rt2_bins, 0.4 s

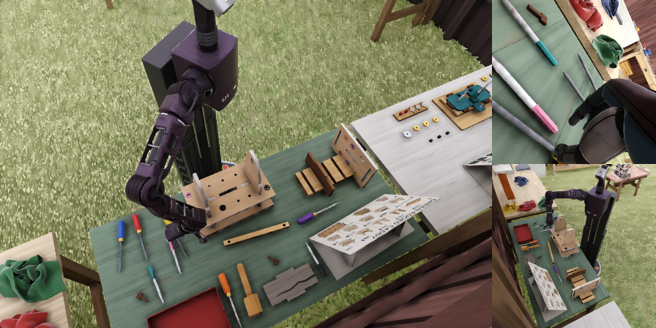R 149 -463 72, -23 12 -97, -55 -83 3, 15, tips 13 20 104, 13 58 105, 6 37 62, -8 34 56, -18 33 50. Base. Camera 567 -636 1300, -25 43 -87, 85 52 1

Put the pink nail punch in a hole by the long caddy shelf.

0 126 103 102 128 128 128 236 128 134 127 128 122 127 128 128 127 128 128 127 128 128 127 128 128 128
